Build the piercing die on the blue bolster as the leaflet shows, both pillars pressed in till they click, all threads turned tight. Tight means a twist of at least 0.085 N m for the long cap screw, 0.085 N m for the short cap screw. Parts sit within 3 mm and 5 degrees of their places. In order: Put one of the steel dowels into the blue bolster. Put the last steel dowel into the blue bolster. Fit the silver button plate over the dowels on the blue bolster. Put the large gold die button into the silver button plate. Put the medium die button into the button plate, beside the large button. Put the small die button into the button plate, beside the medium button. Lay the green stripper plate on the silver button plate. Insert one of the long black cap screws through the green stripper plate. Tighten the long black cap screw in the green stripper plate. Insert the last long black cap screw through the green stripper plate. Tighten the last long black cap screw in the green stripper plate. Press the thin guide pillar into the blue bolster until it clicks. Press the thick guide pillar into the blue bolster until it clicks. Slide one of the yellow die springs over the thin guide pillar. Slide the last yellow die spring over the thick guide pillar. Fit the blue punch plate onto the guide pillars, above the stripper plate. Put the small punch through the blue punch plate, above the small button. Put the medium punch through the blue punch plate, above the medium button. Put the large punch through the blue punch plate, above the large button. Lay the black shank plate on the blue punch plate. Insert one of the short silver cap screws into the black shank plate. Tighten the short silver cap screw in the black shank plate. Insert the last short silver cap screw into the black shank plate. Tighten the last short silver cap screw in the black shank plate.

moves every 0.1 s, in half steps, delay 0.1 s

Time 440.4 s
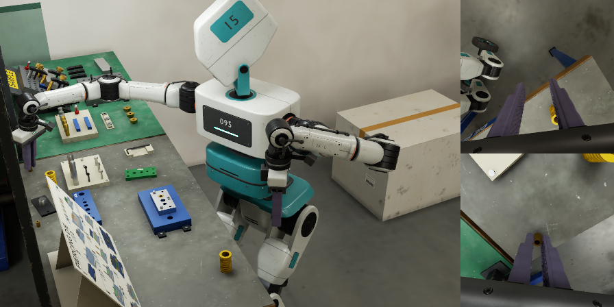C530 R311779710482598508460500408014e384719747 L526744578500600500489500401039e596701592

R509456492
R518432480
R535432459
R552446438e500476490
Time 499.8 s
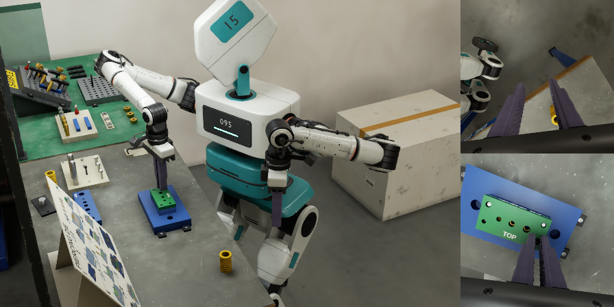C530 R438767654500600500453500588008e395683714 L526744578500600500489500401039e596701592

R498500501500616500500e521468503
R498500501500616500500
R498500501501590502500
R498500501501544502500
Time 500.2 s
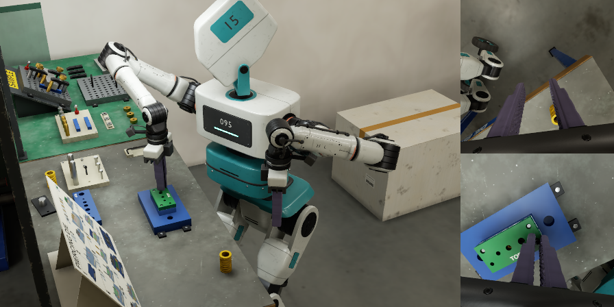C530 R438767654501600499536500593008e399677715 L526744578500600500489500401039e596701592

hold
hold
R497500499500500500510
R497500499500500500509
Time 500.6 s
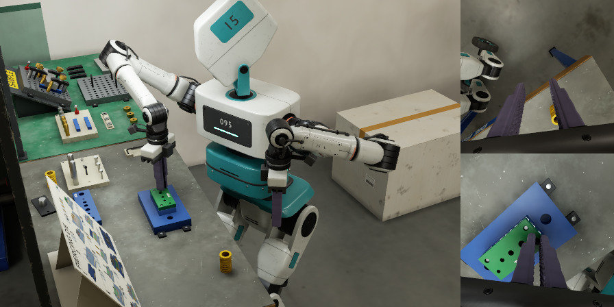C530 R438767654500600500546500589008e400675715 L526744578500600500489500401039e596701592

hold
R500500500
R502500499500490500500
R502500499500450500500
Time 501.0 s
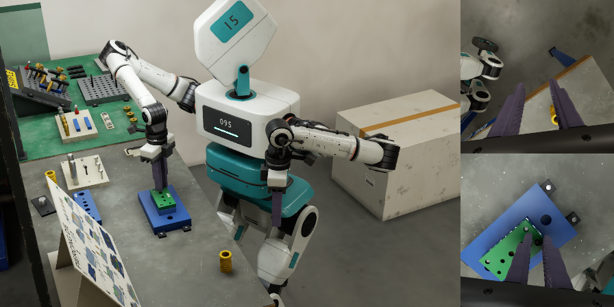C530 R438767654500600500546500589017e400675715 L526744578500600500489500401039e596701592

R500500500500408500500
R499500503500388500500
R500500500500384500500e485526496
R500500500500384500500
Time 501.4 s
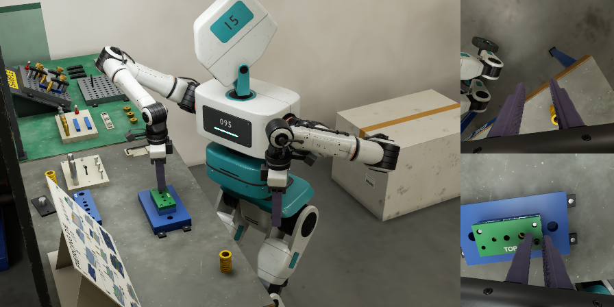C530 R438767654500600500479500598017e396680714 L526744578500600500489500401039e596701592

R500500500500384500500
R500500500500384500500
R500500500500384500500e489522495
R500500500500384500500
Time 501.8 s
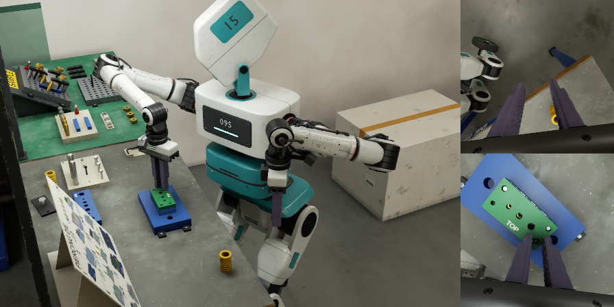C530 R438767654500600500412500547017e393686713 L526744578500600500489500401039e596701592

R500500500500384500500
R500500500500384500500e491522497
R500500500500384500500
R500500500500384500500
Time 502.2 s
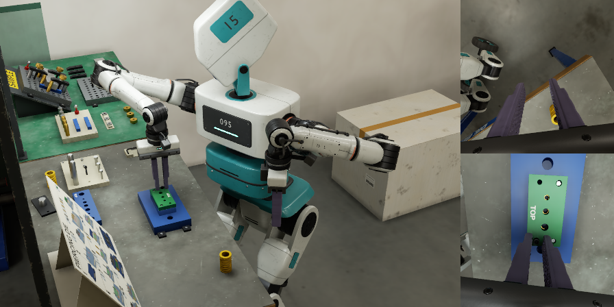C530 R438767654500600500408500462017e391691712 L526744578500600500489500401039e596701592

R500500500500384500500e493520497
R500500500500384500500
R502500499502384499500
R500500500502384499500e495516496
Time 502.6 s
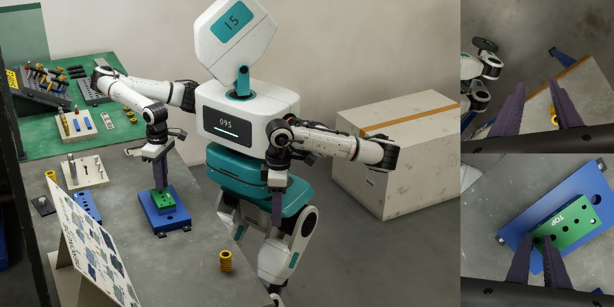C530 R438767654500600500470500405017e389696712 L526744578500600500489500401039e596701592

R500500500500384500500
R500498500500384500500
R500500500500384500500
R500500500500384500500e497518495
